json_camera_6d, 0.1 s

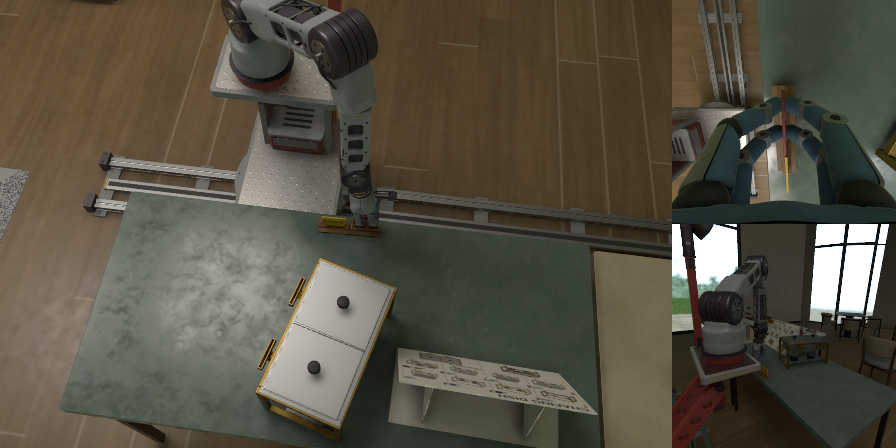R 92 -18 1722, 18 47 86, -12 88 -46, 0, tips 19 -8 146, 18 7 147, -18 7 146, -18 -7 146. Base. Camera 1607, 0 -46 -89
{"arm": {"position": [0.092, -0.018, 1.722], "rotation": [0.976, 0.019, -0.219, -0.120, 0.882, -0.456], "gripper": 0.000, "thumb": [0.019, -0.008, 0.146], "index": [0.018, 0.007, 0.147], "middle": [-0.018, 0.007, 0.146], "ring": [-0.018, -0.007, 0.146]}, "base": [0.000, 0.000, 0.000]}

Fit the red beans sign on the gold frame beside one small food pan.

{"arm": {"position": [0.086, -0.033, 1.684], "rotation": [0.960, 0.102, -0.261, -0.214, 0.868, -0.448], "gripper": 0.000, "thumb": [0.019, 0.008, 0.138], "index": [0.018, -0.017, 0.133], "middle": [-0.018, -0.014, 0.135], "ring": [-0.018, 0.014, 0.134]}, "base": [0.000, 0.000, 0.000]}
